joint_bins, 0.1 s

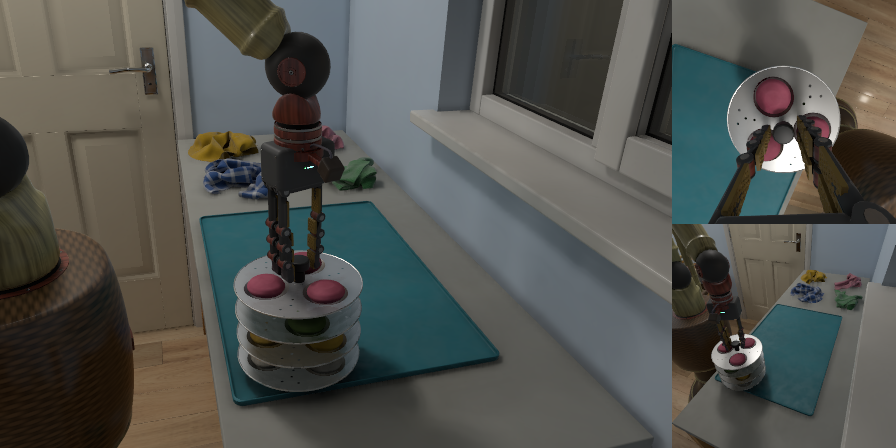R joints 36 -4 35 100 0 49 -135, 415 -279 197, 0 0 -100, -99 -15 0, 40. Torso joints 171. Base. Camera 94 -964 617, 44 79 -43, 88 -48 3

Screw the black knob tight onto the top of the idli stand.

128 128 128 128 128 128 106 52 128 128 128 128
